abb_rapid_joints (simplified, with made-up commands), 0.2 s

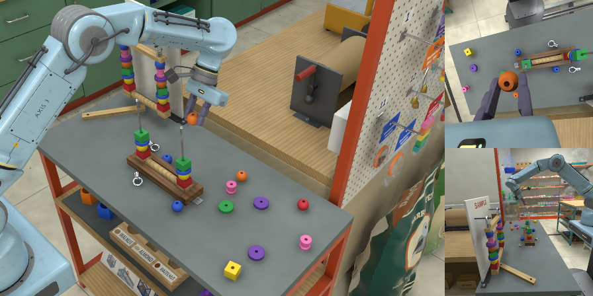R joints 0 44 -13 71 -36 117 -51, 579 -77 267, -50 -1 -87, -1 100 -1, 30. Torso joints 577. Camera -66 -765 963, 57 51 -65, 68 -73 2
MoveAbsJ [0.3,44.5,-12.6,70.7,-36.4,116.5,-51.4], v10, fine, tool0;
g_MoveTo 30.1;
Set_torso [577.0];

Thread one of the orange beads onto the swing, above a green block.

MoveAbsJ [-0.3,44.6,-12.4,70.5,-36.1,116.8,-50.7], v50, fine, tool0;
g_MoveTo 0.0;
